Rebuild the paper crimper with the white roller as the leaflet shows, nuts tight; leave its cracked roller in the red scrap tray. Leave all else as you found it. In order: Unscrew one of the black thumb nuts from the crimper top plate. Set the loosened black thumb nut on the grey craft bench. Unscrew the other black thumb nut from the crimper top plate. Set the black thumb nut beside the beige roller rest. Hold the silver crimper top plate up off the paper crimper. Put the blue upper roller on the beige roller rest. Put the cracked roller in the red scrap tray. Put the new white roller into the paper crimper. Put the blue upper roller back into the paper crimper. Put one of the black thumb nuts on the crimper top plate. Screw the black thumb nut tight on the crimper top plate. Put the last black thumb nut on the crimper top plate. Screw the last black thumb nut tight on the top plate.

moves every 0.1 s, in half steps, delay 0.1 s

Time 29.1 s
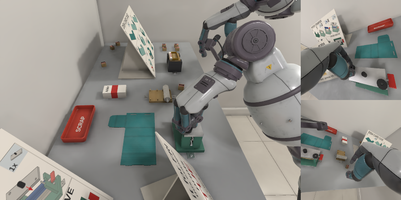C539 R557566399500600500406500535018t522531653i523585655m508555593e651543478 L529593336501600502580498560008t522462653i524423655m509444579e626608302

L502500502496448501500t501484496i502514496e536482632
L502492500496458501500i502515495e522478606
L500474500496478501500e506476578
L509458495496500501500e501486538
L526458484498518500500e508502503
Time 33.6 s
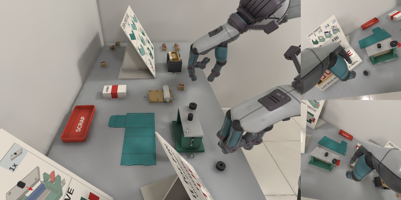C539 R543578372501600501400500506018t522531653i523585655m508555593e636549463 L553584310500600500599500516019t521469653i523414655m509445593e641613268

R464548428498482502500 L496482428500528500500
R475542451 L497486448500520500500
R489528475 L501494474500512500500
R495512493 L501496492
L500498500
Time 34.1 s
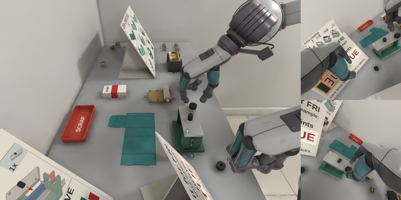C539 R537587361500600500400500499018t522531653i523585655m508555593e630553455 L553581298500600500600500500019t521469653i523414655m509445593e642612258

hold
hold
hold
R500508500
R500516500 L500500500
R500526500
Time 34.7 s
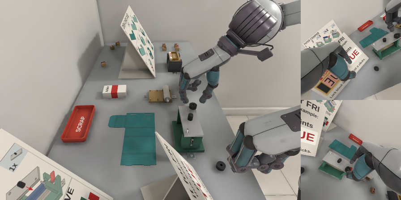C539 R537588361500600500400500499018t522531653i523585655m508555593e631554455 L553581298500600500600500500019t521469653i523414655m509445593e642611258

R498526498
R490518499
R482506502
R476500517
R474500530e500486512
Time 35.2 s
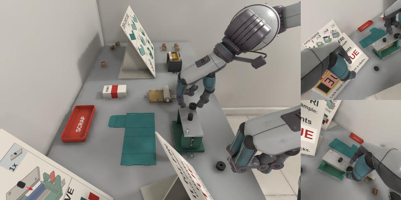C539 R535592361500600500400500498023t523527654i523585655m508555593e631555454 L553581298500600500600500500019t521469653i523414655m509445593e642611258

R464502529
R455502512t498507499
R457502483t500509499
R467500464t503510499
R492500453t505508499
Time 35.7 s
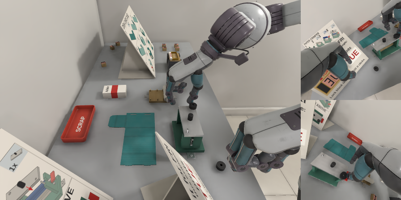C539 R526592363500600500400500498017t517533653i523585655m508555593e627553451 L553581298500600500600500500019t521469653i523414655m509445593e642612258

R516498453t506503500
R536498471t502498500
R544500494t500496501e514504514
R539502519t499496501
R527500535t498495501
